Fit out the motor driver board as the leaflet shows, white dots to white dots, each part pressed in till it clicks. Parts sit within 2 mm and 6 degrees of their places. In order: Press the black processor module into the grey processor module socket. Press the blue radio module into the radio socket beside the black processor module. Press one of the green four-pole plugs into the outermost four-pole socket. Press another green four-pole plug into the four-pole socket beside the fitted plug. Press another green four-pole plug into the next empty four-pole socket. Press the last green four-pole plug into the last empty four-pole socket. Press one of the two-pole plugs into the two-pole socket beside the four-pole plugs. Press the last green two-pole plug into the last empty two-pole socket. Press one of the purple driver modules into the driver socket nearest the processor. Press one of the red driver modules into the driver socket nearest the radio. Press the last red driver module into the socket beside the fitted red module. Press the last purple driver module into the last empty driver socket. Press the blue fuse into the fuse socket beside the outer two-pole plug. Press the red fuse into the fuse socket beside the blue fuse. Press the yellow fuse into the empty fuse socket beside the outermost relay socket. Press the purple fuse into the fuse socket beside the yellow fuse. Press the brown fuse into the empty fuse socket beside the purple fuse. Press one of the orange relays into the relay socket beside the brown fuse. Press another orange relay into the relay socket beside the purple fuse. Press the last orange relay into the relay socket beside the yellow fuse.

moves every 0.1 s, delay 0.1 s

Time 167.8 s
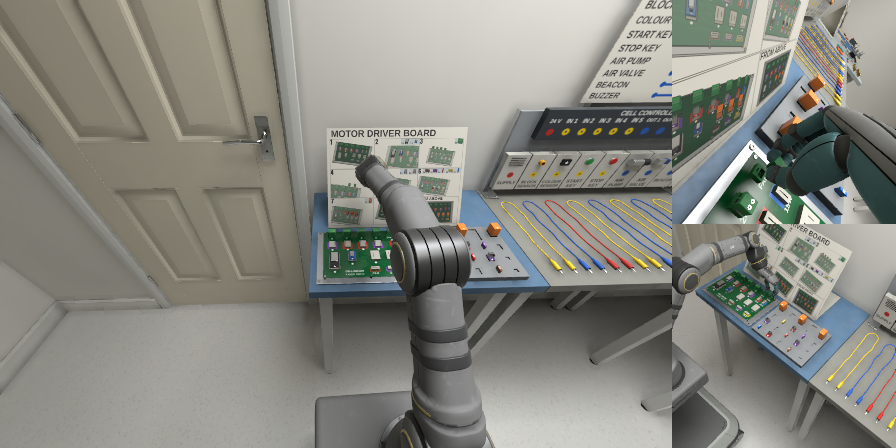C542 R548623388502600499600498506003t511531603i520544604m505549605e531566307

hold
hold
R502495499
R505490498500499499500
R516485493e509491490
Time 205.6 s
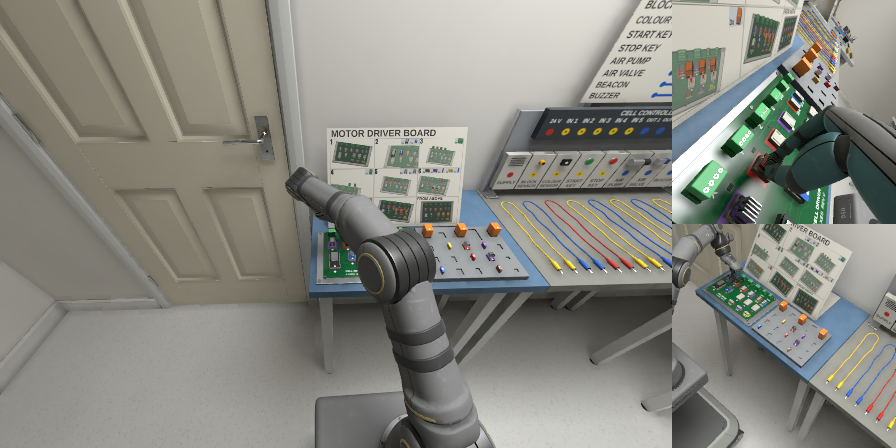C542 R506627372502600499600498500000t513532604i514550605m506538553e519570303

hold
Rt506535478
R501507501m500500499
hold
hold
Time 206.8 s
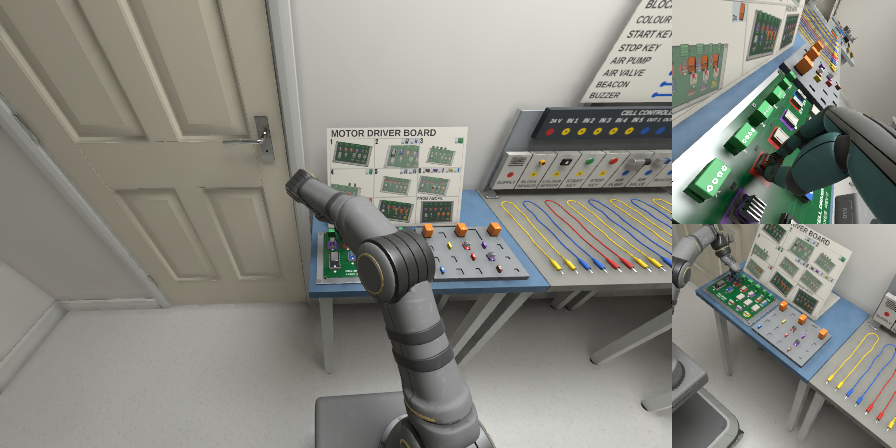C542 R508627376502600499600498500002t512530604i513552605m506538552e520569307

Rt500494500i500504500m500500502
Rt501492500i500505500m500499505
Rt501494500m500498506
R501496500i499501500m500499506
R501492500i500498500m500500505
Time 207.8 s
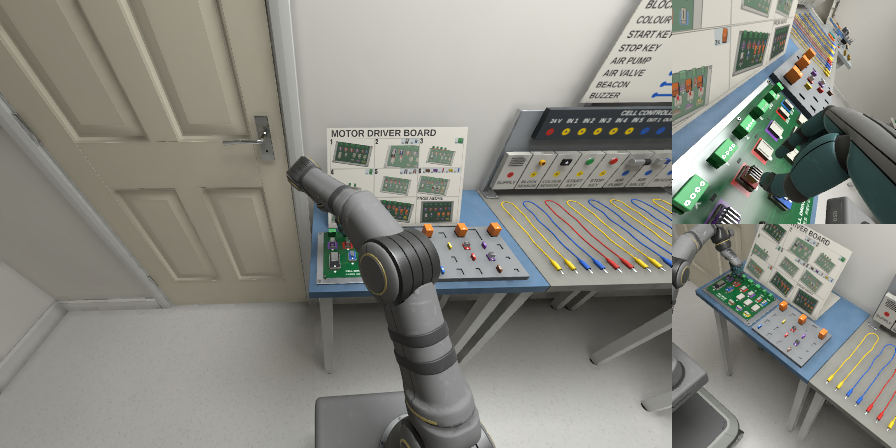C542 R510618376502600499600498500011t513523604i513556605m506536561e521568305

R561480498
R566487498500499501500m500501501
R567492498e527484482
R568496498
R568499498501499500500
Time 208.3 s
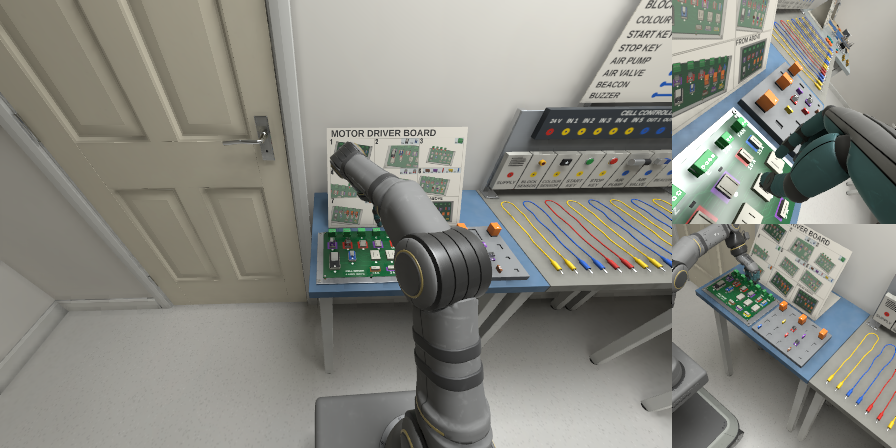C542 R536611375501600499600499501011t513523604i513556605m506537562e531560298

R568501498
R568503498
R568505498500499500500
R567507498
R567509498
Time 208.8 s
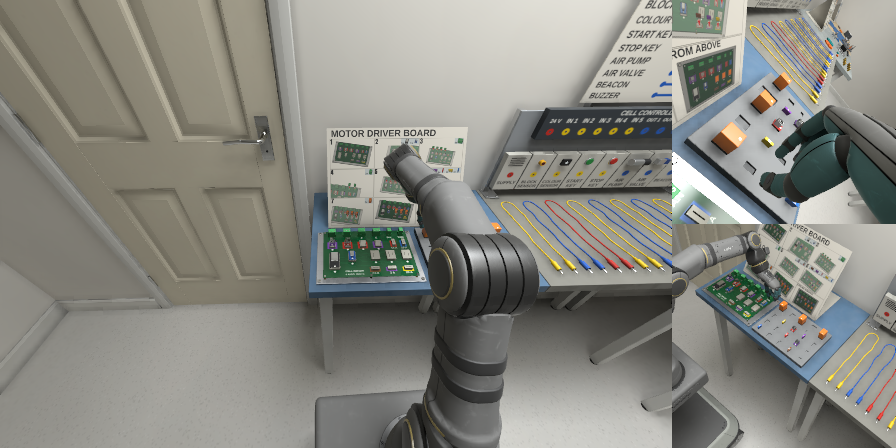C542 R564612375501600499600500502011t513523604i513556605m506537563e539557294

R567512499501499500500
R561515499
R552519499
R537520499
R521519499
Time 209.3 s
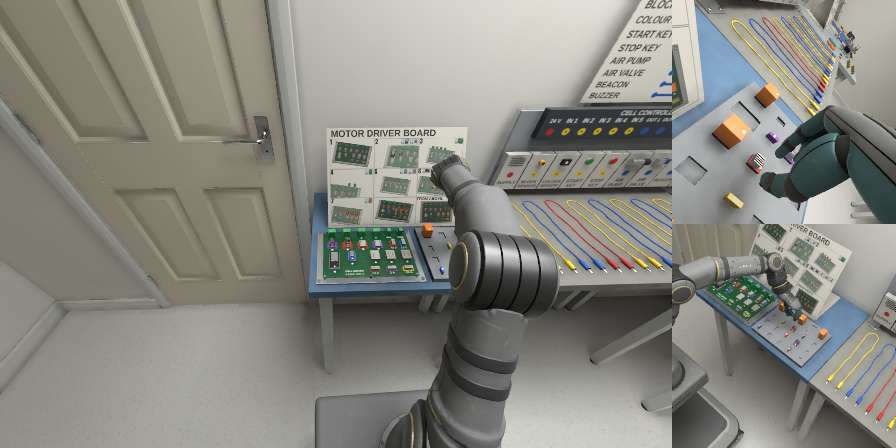C542 R591619374500600500600500504011t513523604i513556605m506537563e547558295

R508514499
hold
R500503500
hold
hold
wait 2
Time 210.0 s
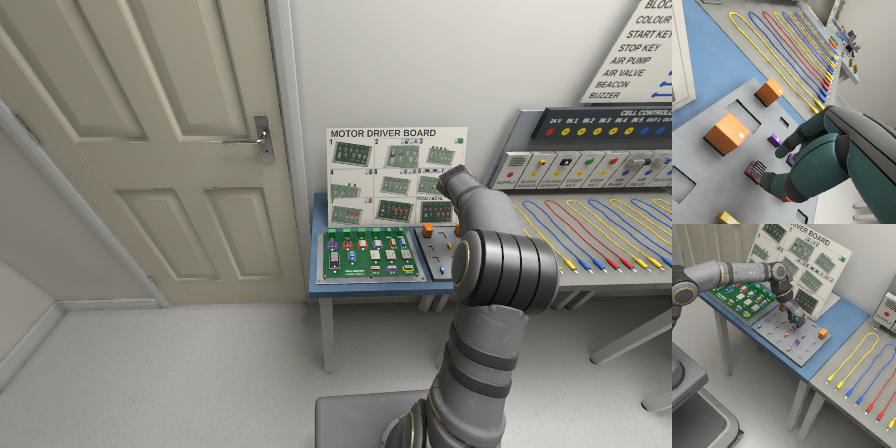C542 R593623374500600500600500504011t513523604i513556605m506537563e547559296

R500500501
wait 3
R499505500500500501500
R499510500
R499514500
R500514500
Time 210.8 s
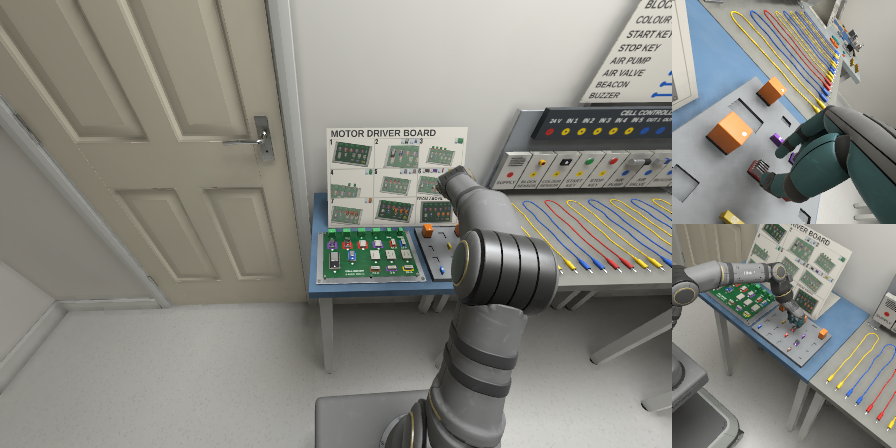C542 R592624374500600500600500504011t513523604i513556605m506537563e547559296

R500512500
R500508500
hold
hold
hold
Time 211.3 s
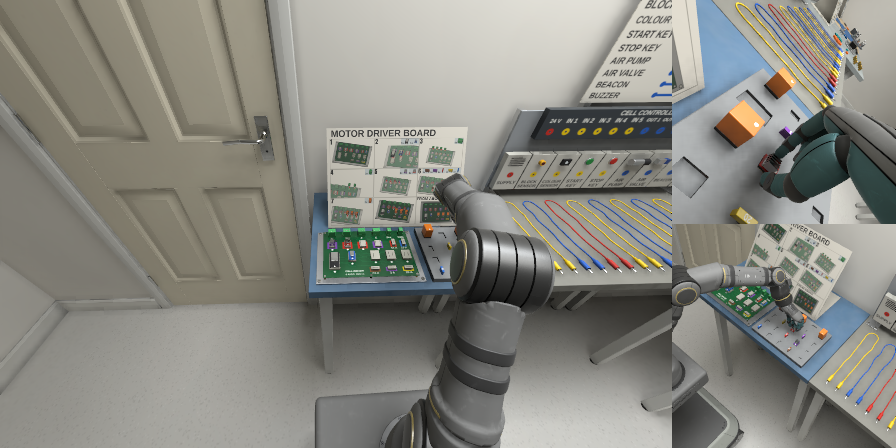C542 R592628374500600500600500504011t513523604i513556605m506537563e547560297

Rt500501500i500499500
R501500500t500504500i500497500
hold
Ri500496500
Rt499503500i500496500
hold
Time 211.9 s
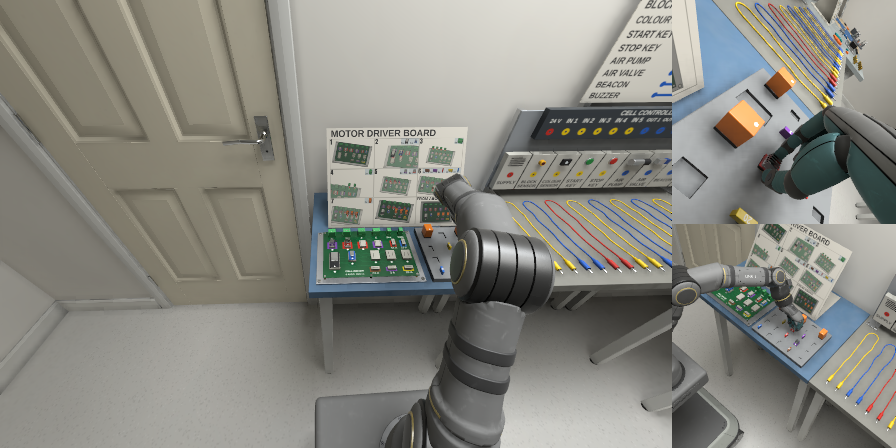C542 R592629374500600500600500504006t513526604i513552605m506537563e548560297

Rt499503500i500496500
Rt500503500i500499500
Rt500501500i500498500
Rt501505498i501494497m500500498
Rt501510497i502489496m500500497
Ri502489496
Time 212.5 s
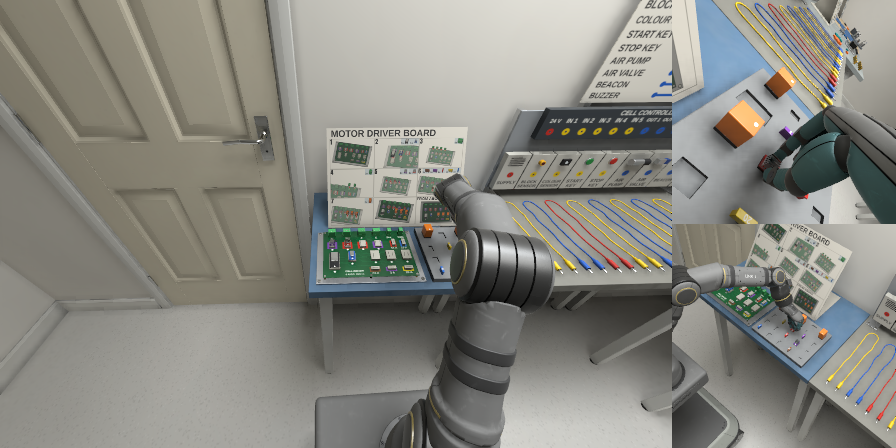C542 R592628374500600500600500504003t513528604i513550605m506537562e548560297

Rt501511497m500500497
hold
Rm500500497
hold
hold
R500495500i502489496m500500497
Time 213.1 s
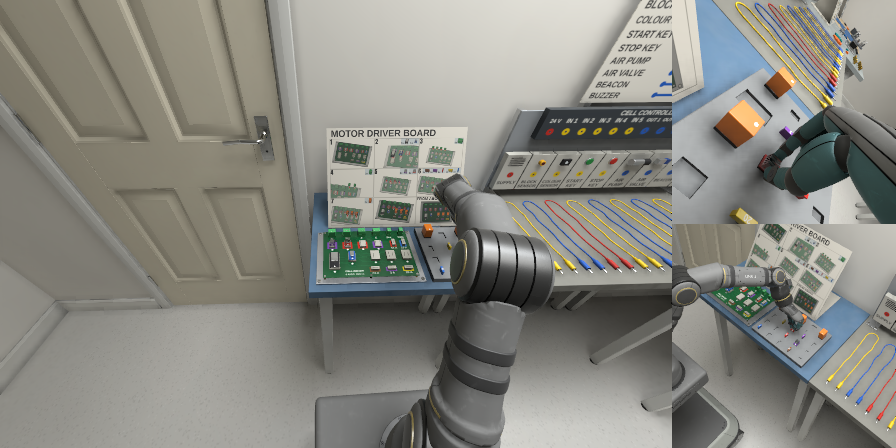C542 R592629374500600500600500504001t513529604i514549605m506537557e548560297

R500488500
R498476501
R494467501m500500498
R477466501
R459471501
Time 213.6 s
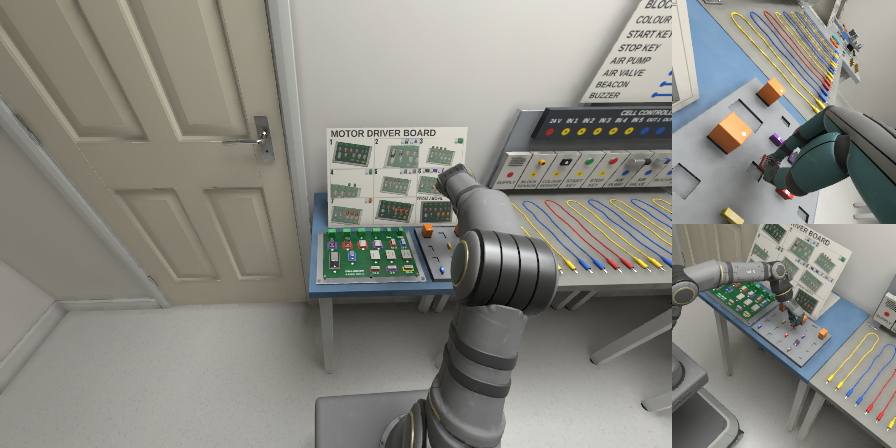C542 R591621374500600500600500504001t513529604i514549605m506537554e547559296

R444481502
R437488502e487496496
R434494502499500500500
R434497502
R434500503
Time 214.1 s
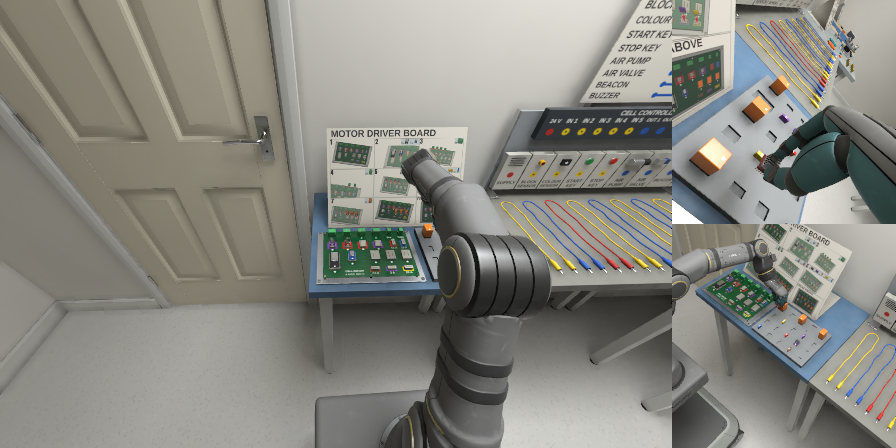C542 R568614375500600500600500504001t513529604i514549605m506537553e542556293

R434502503
R434505502
R434506502500500500500
R435509502
R436511502
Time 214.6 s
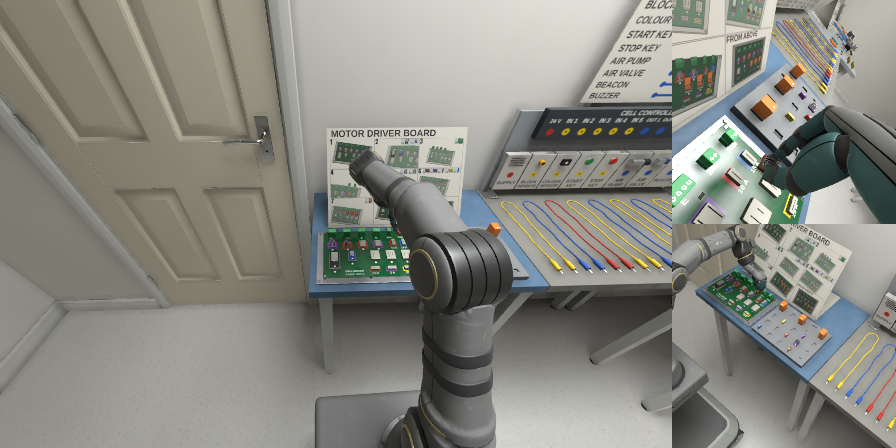C542 R540615375500600500600500503001t513529604i514549605m506537553e535558296

R444515502
R454518501
R471518501t502510496i501490496m500501500
R485516500500500500500
R495510500
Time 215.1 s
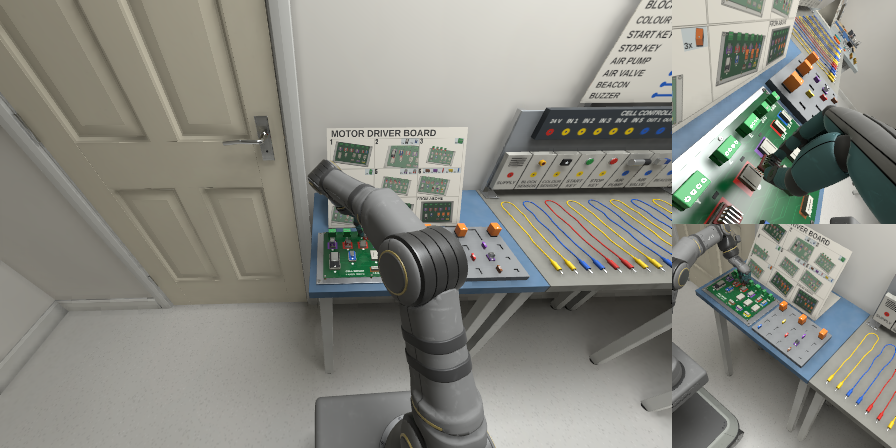C542 R520622376500600500600500503002t513529604i514549605m506538553e527563302

hold
hold
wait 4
R502499500
hold
hold
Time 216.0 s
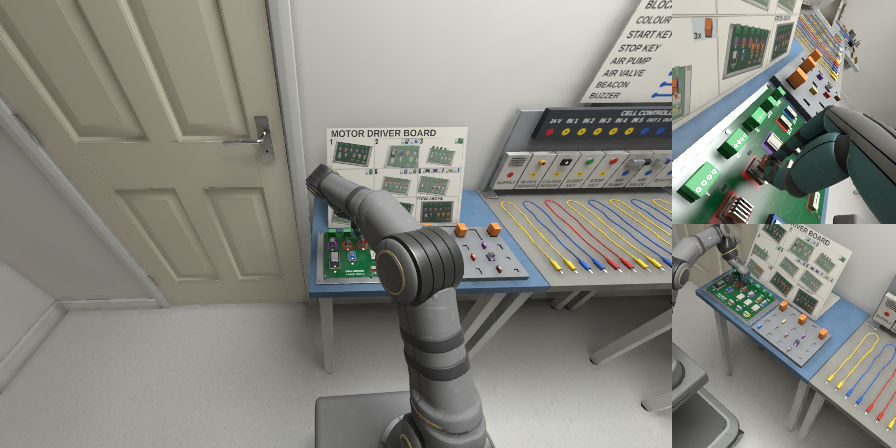C542 R519624376500600500600500504002t513529604i513549605m506538553e526564303

R501500500
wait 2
R500501500499501500500
R500503500499502500500
R500505500
R501507500
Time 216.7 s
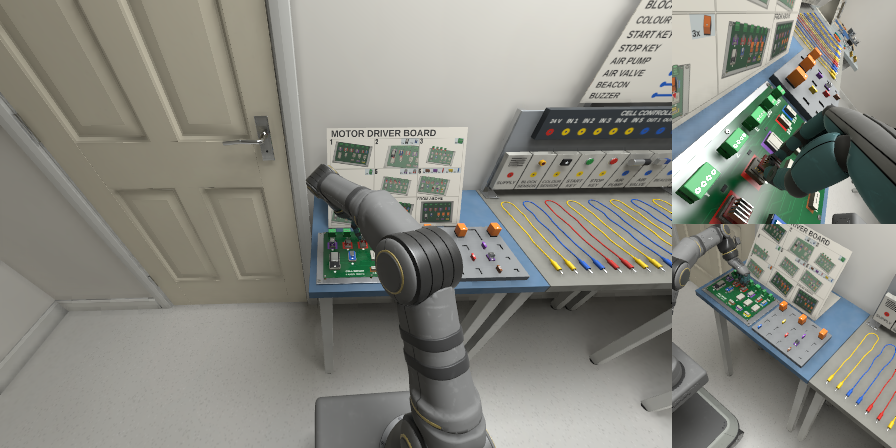C542 R519624376501600499600499502002t513529604i513549605m506538553e526564303

hold
hold
hold
hold
R500504501t503520492i504481492m500499501
R500508501t505532483i507470482
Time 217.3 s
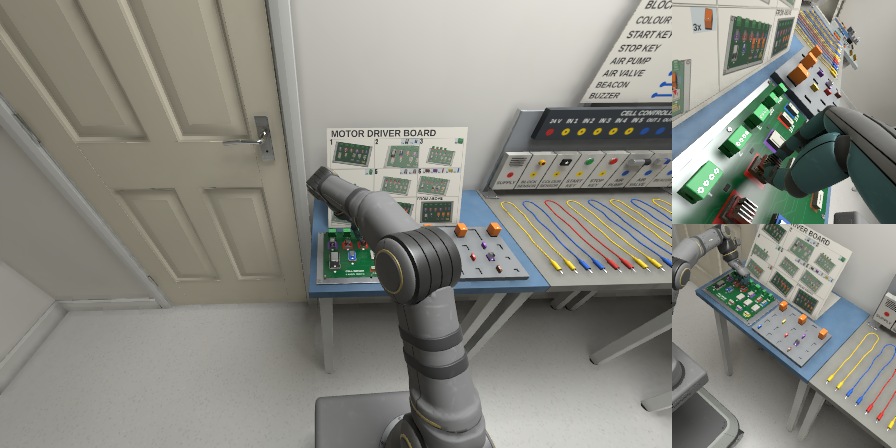C542 R519626376501600499600500502001t513529603i513548605m506538553e526564304

R500511501t505536478i508466477
R500512500m500500499
R500511500
Rt505534479
Ri508465476
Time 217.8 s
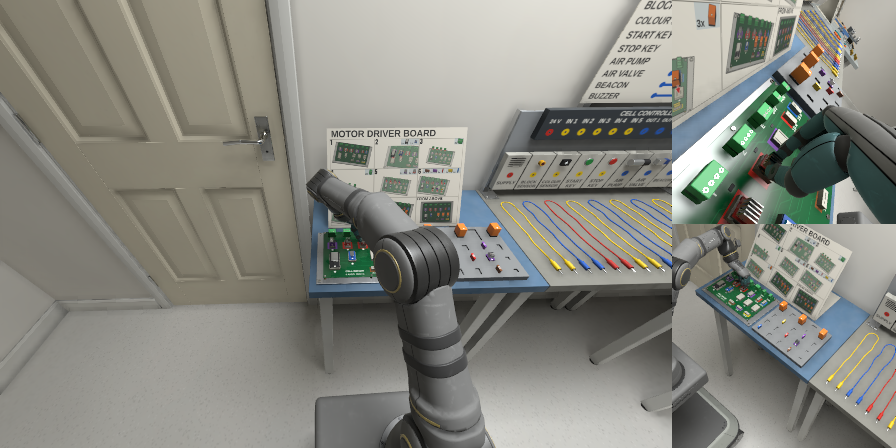C542 R517629373501600499600499501000t513531603i514548604m506537553e524566301

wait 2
R501504500
R501501500t504527486i506472484
R501500500t501510496i502490496
R501500501500500501500t500499500i500501500
Rt500499500i500501500
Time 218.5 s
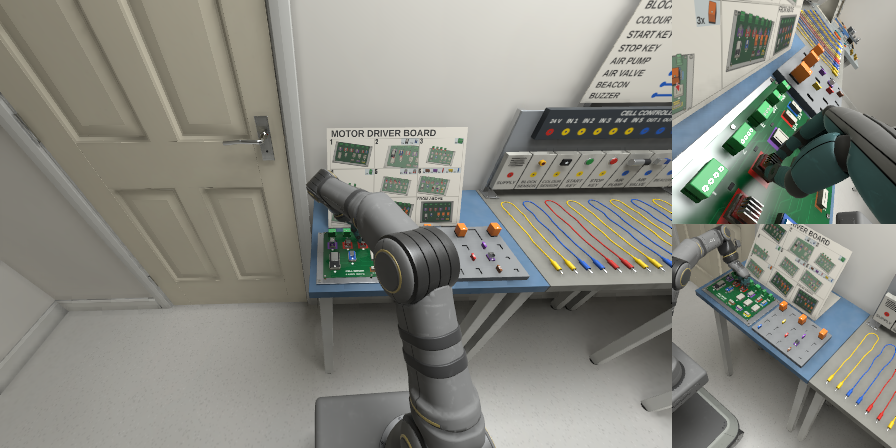C542 R519627376501600499600499502001t513529603i514549605m506537553e526565304

Rt500499500i500502500
R500500500t500499500i500502500
Rt500497500i499503500
hold
Rt500497500i500501500m500500501
R501497500i500501500m500499504
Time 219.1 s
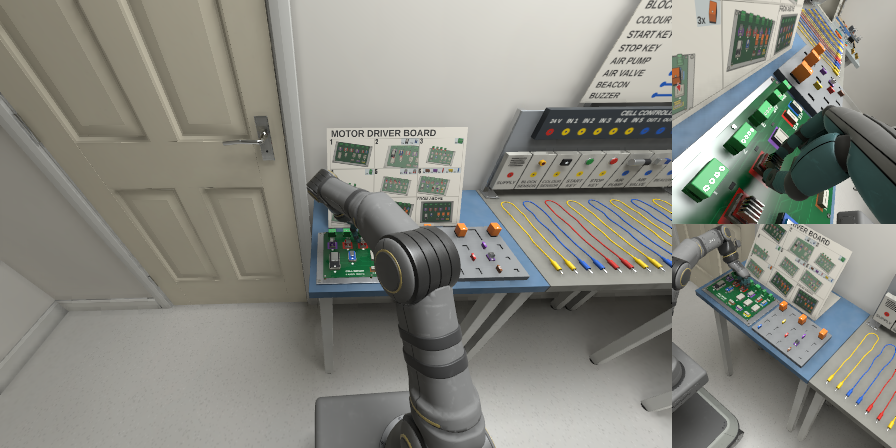C542 R519627376500600499600500502007t513526603i513553605m506537553e526565304

R501492500t500498501i500502500m500499503
R503483500m499500506
R507472499m499500505
R520467497m500500503
R537469495m500500502
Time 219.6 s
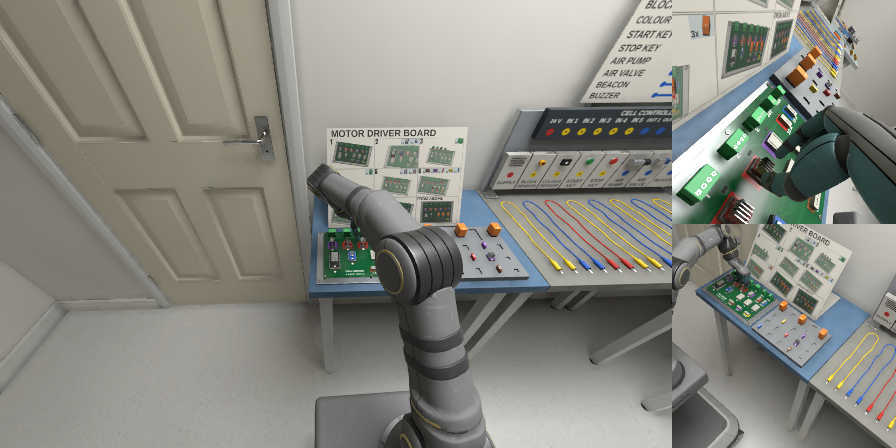C542 R520621376500600499600500502010t512523604i513555605m505536559e527563302

R554476493m500500502
R563483492500499500500e524484479
R566489491m500500502
R567493490
R568496490
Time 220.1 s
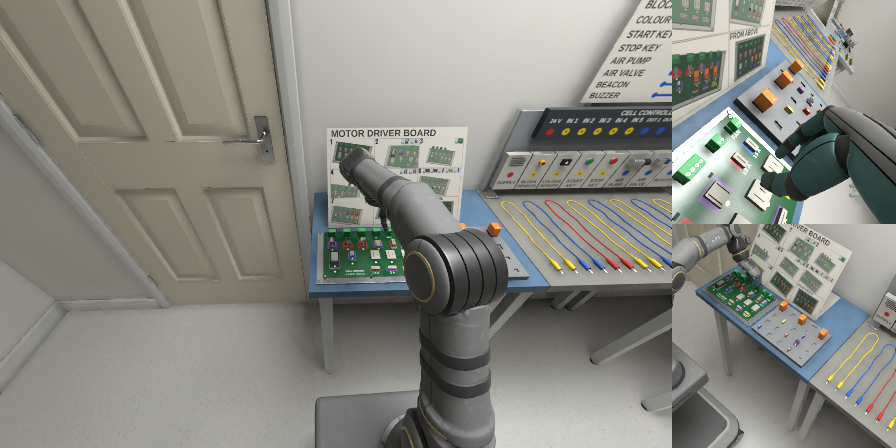C542 R540613373500600500600500502010t512523604i513555605m505536561e534557295

R568498490
R568500490
R567501491
R568503491500499500500
R568505491
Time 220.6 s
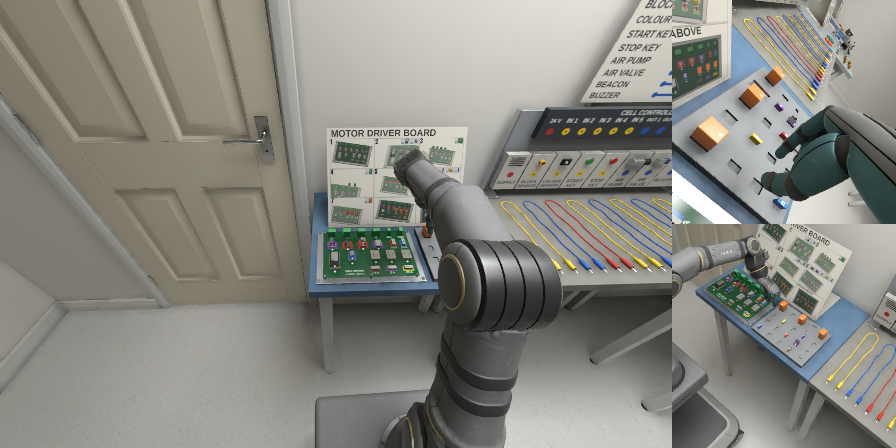C542 R568612369500600500600500503010t512523604i513555605m505536562e541554288

R567507490
R566510490
R561513491
R553517493
R538519495
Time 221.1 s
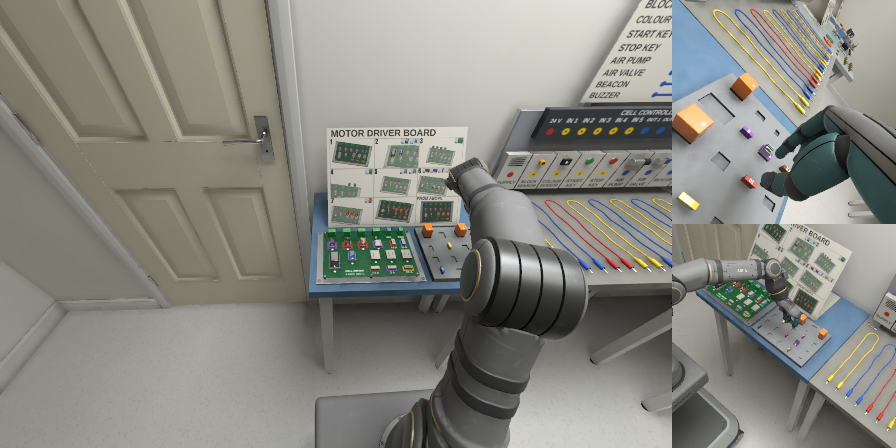C542 R598616365499600499600501503010t512523604i513555605m505536562e548555289

R521518497501499499500
R508514499
R501508500
hold
hold
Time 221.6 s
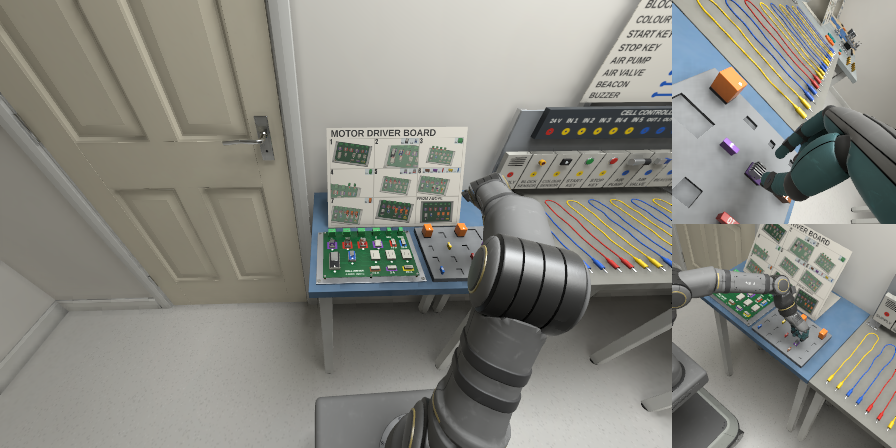C542 R606622364500600500600500504010t512523604i513555605m505536562e549556290

hold
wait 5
R500506500500501500500
R500511500
R500515500
R500515500
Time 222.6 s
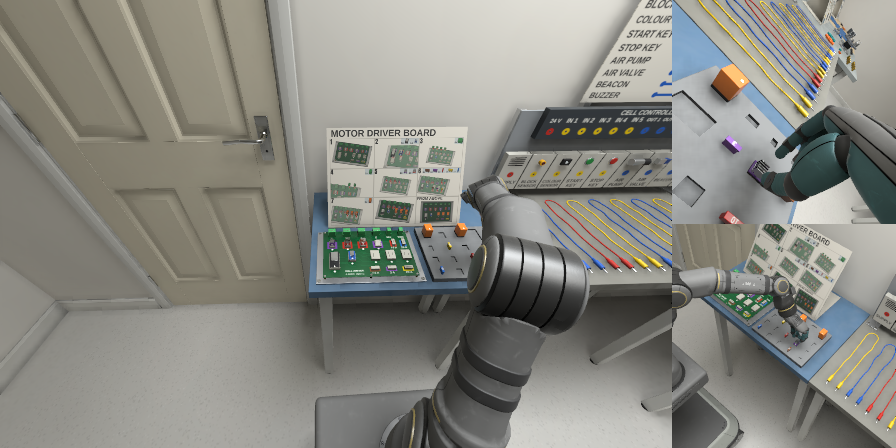C542 R605624364500600500600500504010t512523604i513555605m505536562e549556291

R500512500
R500508500
hold
R500501500
hold
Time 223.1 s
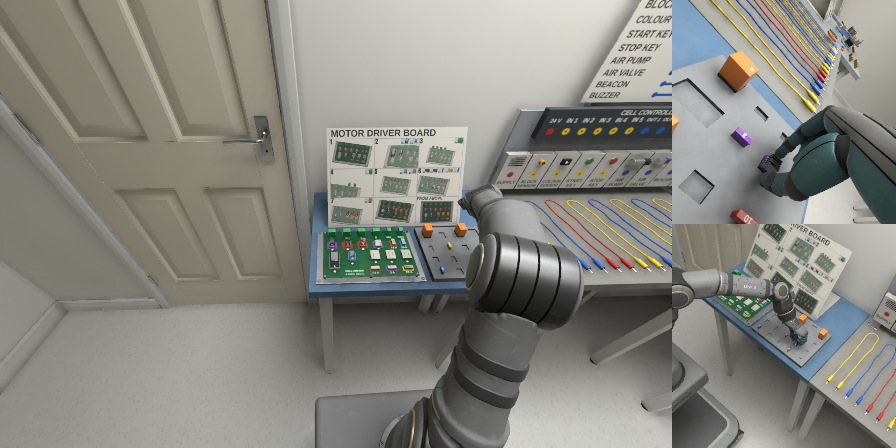C542 R605628364500600500600500504010t512523604i513555605m505536562e549557292

Rt500505500i500497500
hold
Ri500497500
Rt500504500i500496500
Rt500504500
Rt500504500i500496500
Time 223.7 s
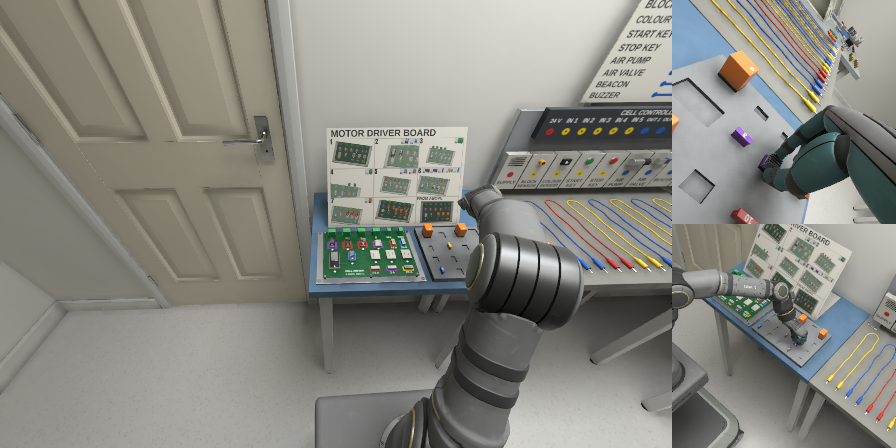C542 R605628364500600500600500504003t513528604i513552605m505536562e549557292

Rt500502499i500498499
Rt501506498i501494498m500500499
Rt501511496i502490496m500500497
Ri502489496
Rt501511496m500500497
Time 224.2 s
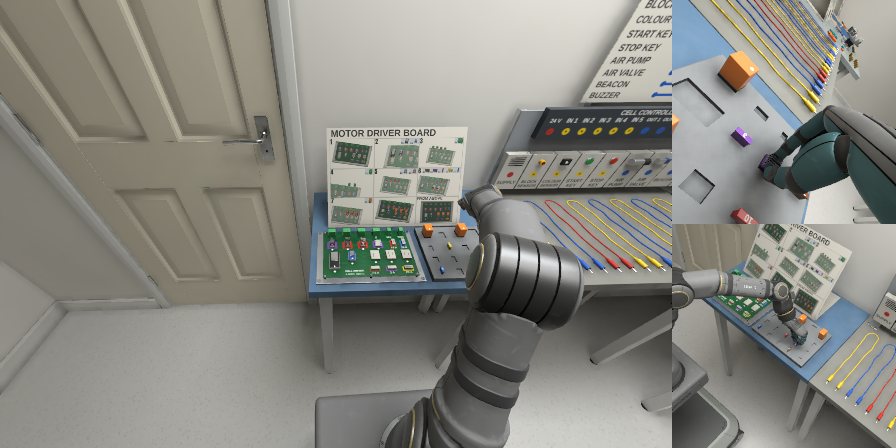C542 R605628364500600500600500504001t513530604i513550605m505536561e549557292

Rt501511496m500500497
hold
Rm500500497
hold
hold
R500495500m500500498
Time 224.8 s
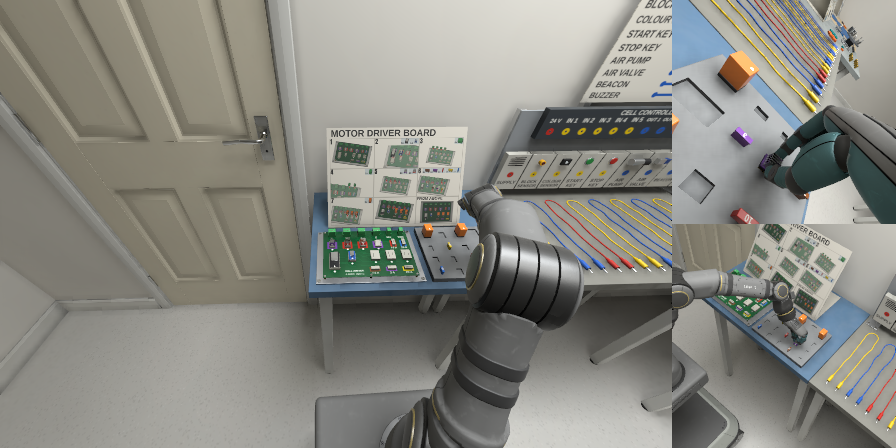C542 R605628364500600500600500504000t513531604i513550605m506536556e549557292

R499489501
R495478501
R487470503m500501498
R470468505
R454472509
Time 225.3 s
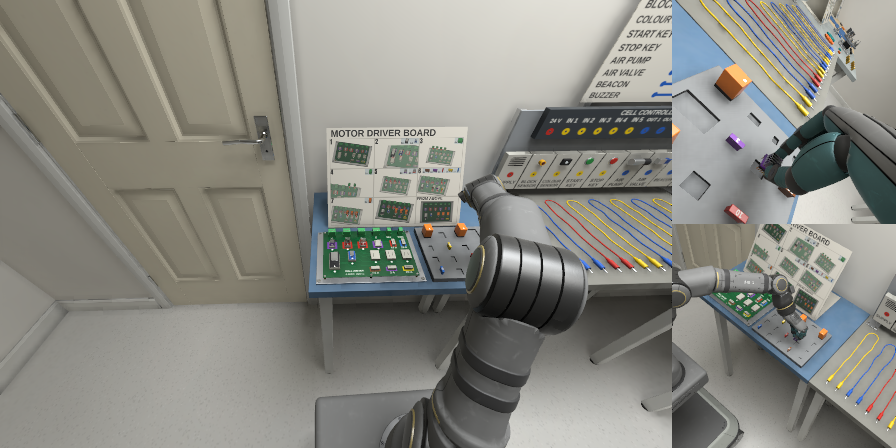C542 R603621365500600500600500504000t513531604i513550605m506537553e549556290

R441480511
R436487511499500500500
R434493511
R433496511
R433499512
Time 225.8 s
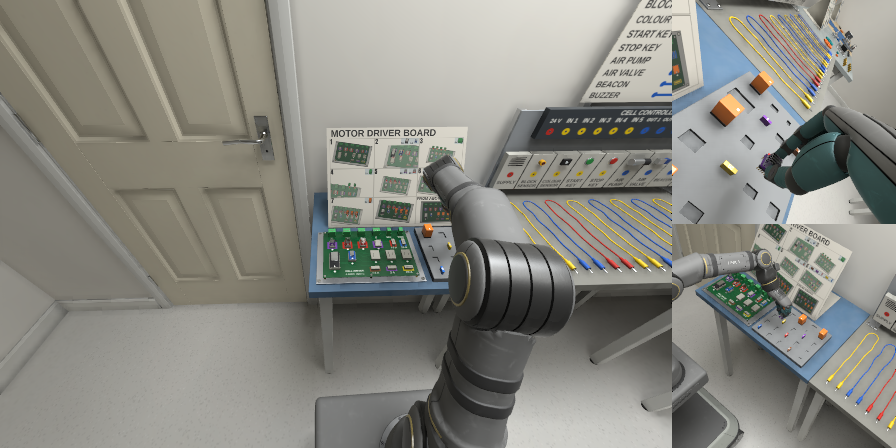C542 R578614369501600500600499504001t513531604i513550605m506537553e542554288

R433501512500500500500e490504511
R434504512
R435506511
R435508511
R436511511
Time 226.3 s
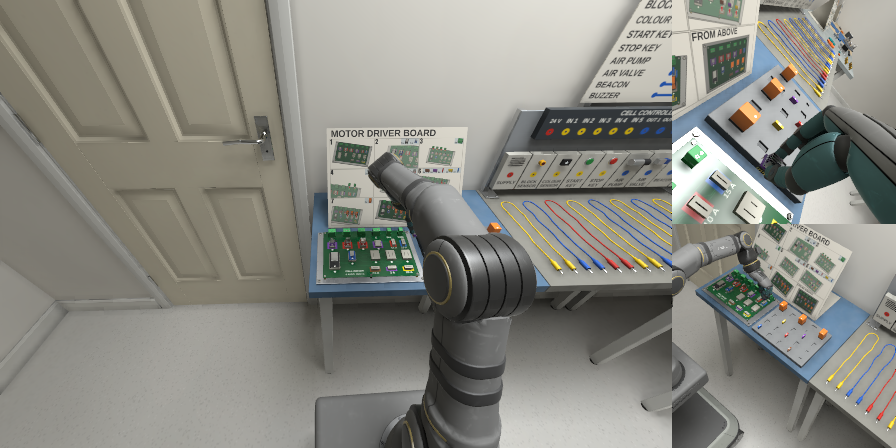C542 R550615373501600500600499503001t513531604i513550605m506537553e537556293

R443515510500499500500
R453518508
R471518505
R486516503
R496511501
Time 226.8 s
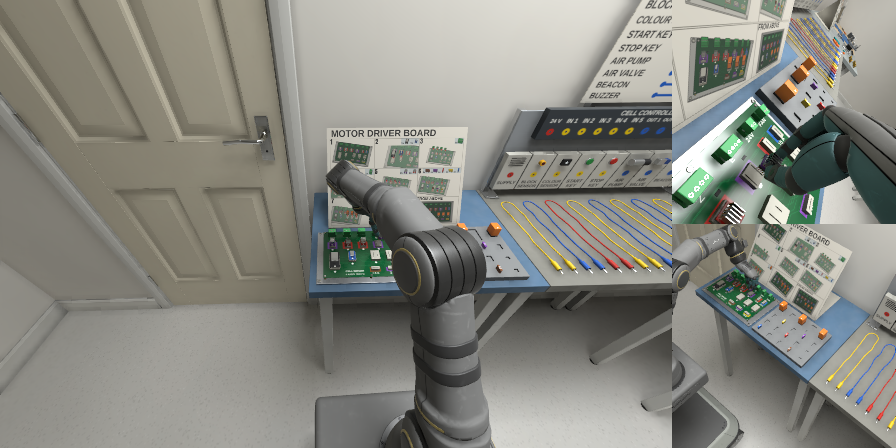C542 R530622376501600500600499504001t513531604i513550605m506537553e531561300

hold
hold
hold
hold
R501501501498503499500
R501503501497505499500t502511497
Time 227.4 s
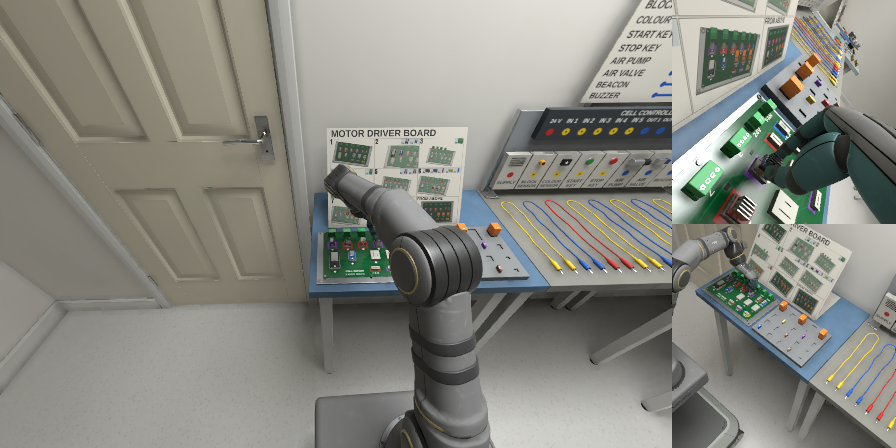C542 R529624377501600500600499504001t513531604i513550605m506537553e530562301

R500505501497505499500
R500506500
hold
hold
hold
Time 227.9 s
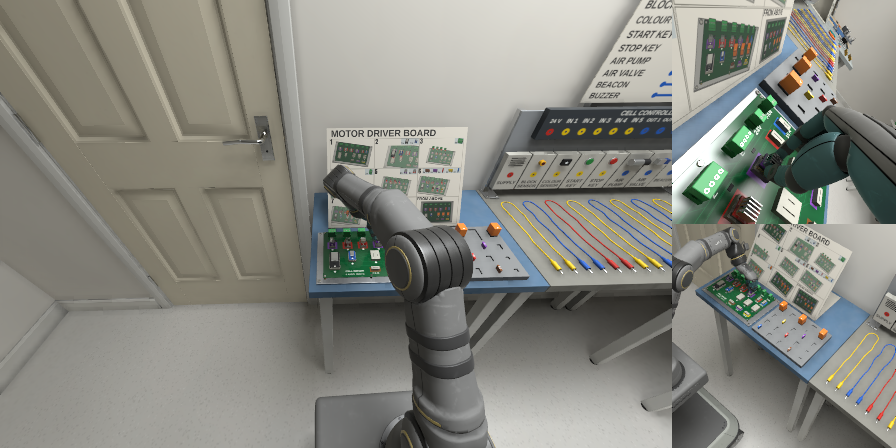C542 R529625377502600497600498499001t513531604i513550605m506537553e529564304

R500504500t502515494i502486495
R500508500t504526486i505475487m500500501
R500511500t506536477i508465478
R500512500i508465477
R500511500
Rm500500499
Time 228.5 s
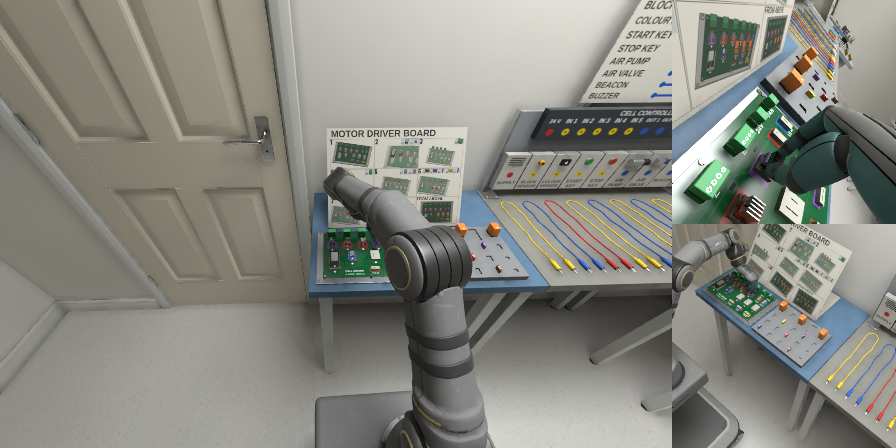C542 R528628373502600498600498499000t513533603i513550605m506537553e527565300

Rt506533479
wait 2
R500504500
R500501500t505527486i506472485
R500500500t502510496i502489496
Rt500499500i500501500
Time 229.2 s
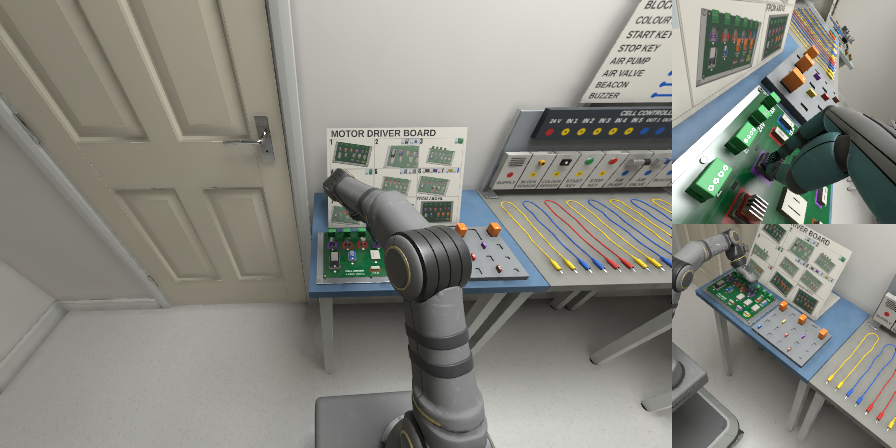C542 R528628373502600498600498499000t513533603i513550605m506537552e527565300

R500500500t500499500i500501500
Rt500498500i500501500
Rt500498500i500501500
Rt500496500i500503500
Rt500497500
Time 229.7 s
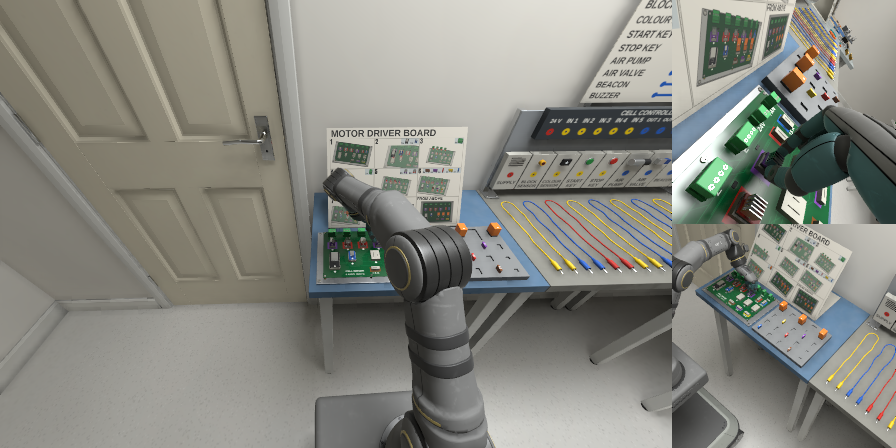C542 R529627376502600497600498499003t513530604i513554605m506537552e529564304

hold
R501497501t500496500m500499504
R501493501t500496501i500499500m500500505
R501485500m500500506
R502475499m500500505
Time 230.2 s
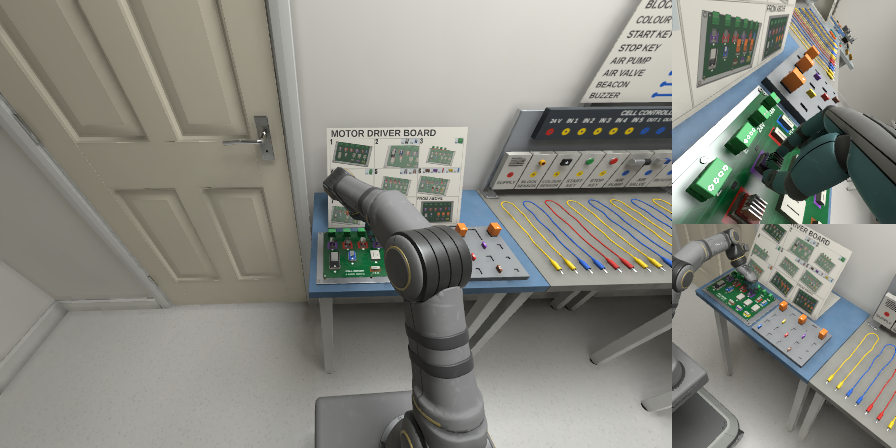C542 R529627377502600497600498499009t513525604i513556605m506537555e529564304

R508468495m500500502
R519467488m500500502
R529474482m499500502
R534486479
R531496482m500500502
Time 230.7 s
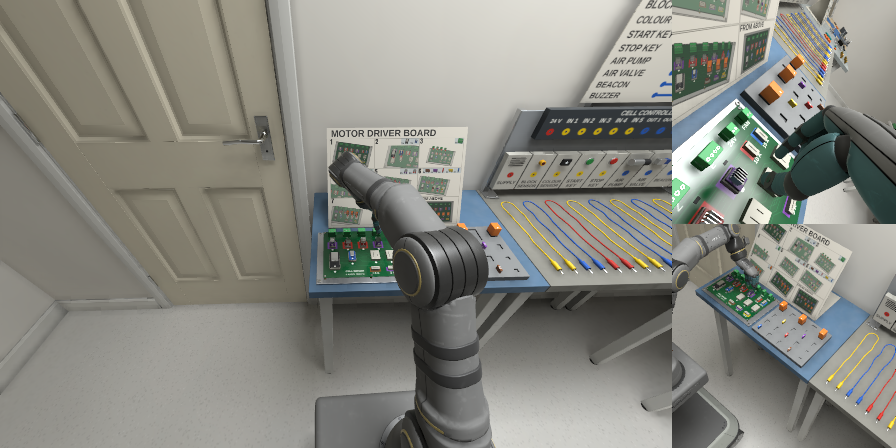C542 R534615373502600497600498499010t512523605i513555605m506537560e531560298

R523502486
R514503492m500500501
R507502496
hold
hold
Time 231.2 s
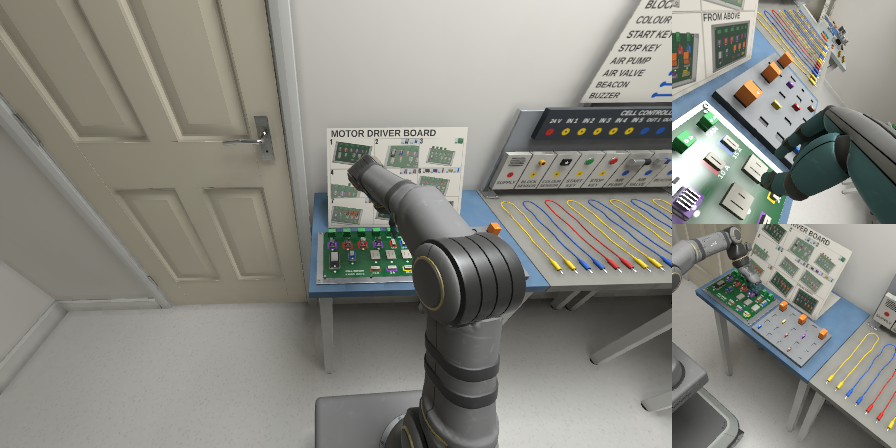C542 R543615368502600497600498499010t512523605i513555605m505536562e534556292

hold
Ri499501500
Rt500496501i499505501
Rt500486502i499516502
Rt500475500i500526500
Rt500471498i500528498
Rt501478497i501519497
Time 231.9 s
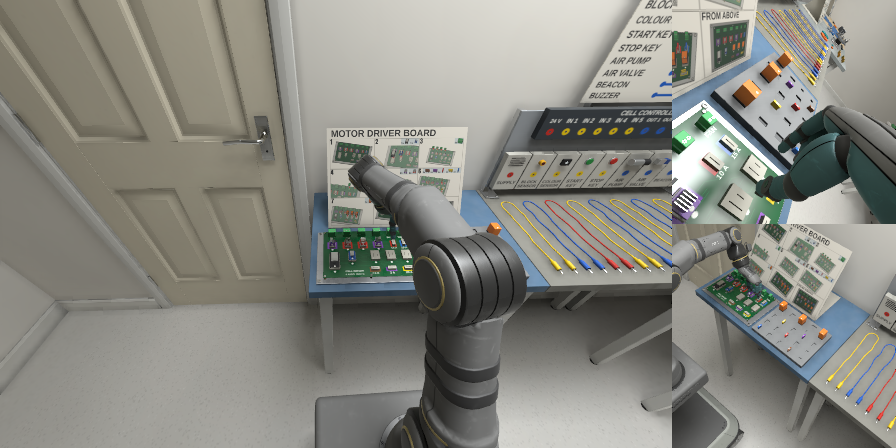C542 R543615368502600497600498499029t512512606i512570607m505536562e534556292

hold
Rt500495499
hold
Rt500506501i500498501
R504499498t500510499i500492501
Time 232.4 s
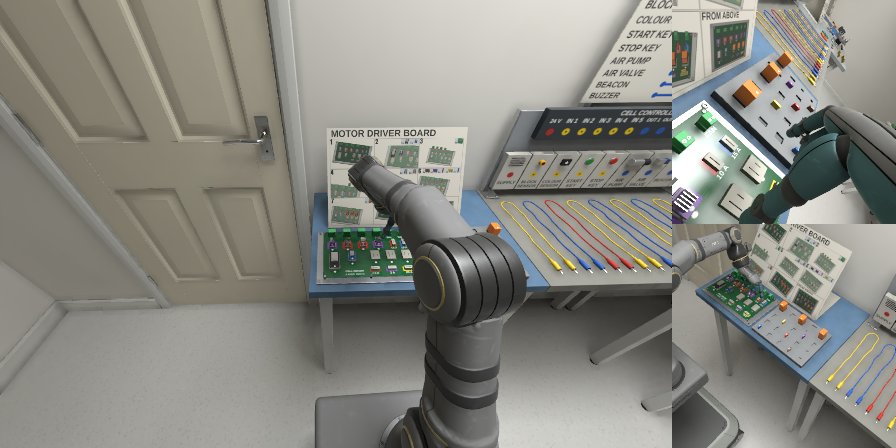C542 R543615368502600497600498499061t513489603i513589604m505536562e534556292

R508499495t500513494i500489496
R517500489i500488492
R526501484501499501500i500488487
R535504478501498501500t497499492i500490490
R542506474501498501500i500490494
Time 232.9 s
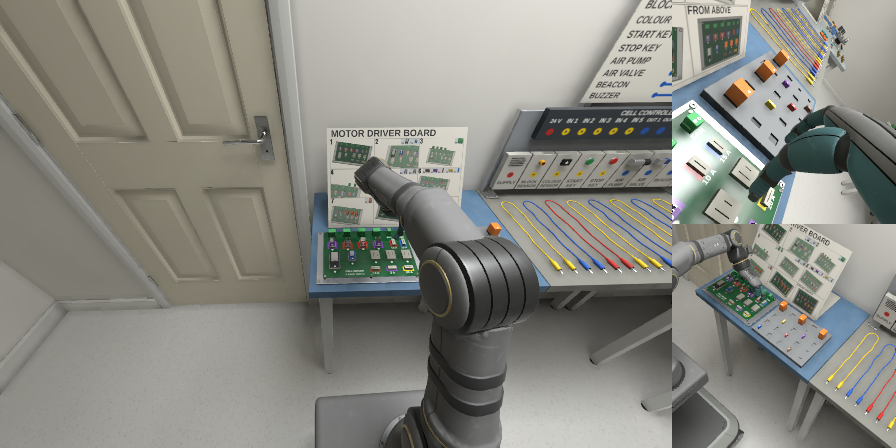C542 R547615365502600497600498500031t518511604i513572597m505536562e536554288

R545510472501498501500t492492491i501491498
R544514472501498501500t488489492i502489500
R537520477i501489500
R527524483501499501500t497495488i500495500
R515523490t499505492i500496500
